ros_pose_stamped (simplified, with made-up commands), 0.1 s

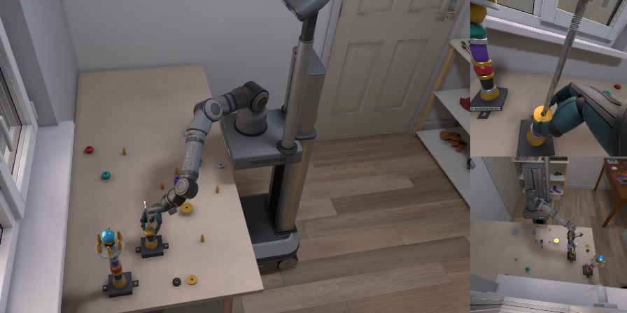R 537 443 118, 25 43 -86, 86 -51 -1, 20, tips 12 16 105, 12 60 106, 5 38 55. Base. Camera 496 1432 1453, -18 -69 -70, -98 21 5
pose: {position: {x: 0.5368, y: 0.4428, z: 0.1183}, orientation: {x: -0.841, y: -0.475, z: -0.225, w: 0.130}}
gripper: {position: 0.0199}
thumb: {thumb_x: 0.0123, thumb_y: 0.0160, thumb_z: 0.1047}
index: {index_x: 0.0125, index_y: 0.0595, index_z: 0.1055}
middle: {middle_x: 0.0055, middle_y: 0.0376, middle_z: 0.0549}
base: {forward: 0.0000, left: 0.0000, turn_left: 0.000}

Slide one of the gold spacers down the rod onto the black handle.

pose: {position: {x: 0.5372, y: 0.4418, z: 0.1115}, orientation: {x: -0.841, y: -0.475, z: -0.225, w: 0.130}}
gripper: {position: 0.0203}
thumb: {thumb_x: 0.0123, thumb_y: 0.0150, thumb_z: 0.1047}
index: {index_x: 0.0125, index_y: 0.0605, index_z: 0.1055}
middle: {middle_x: 0.0055, middle_y: 0.0376, middle_z: 0.0550}
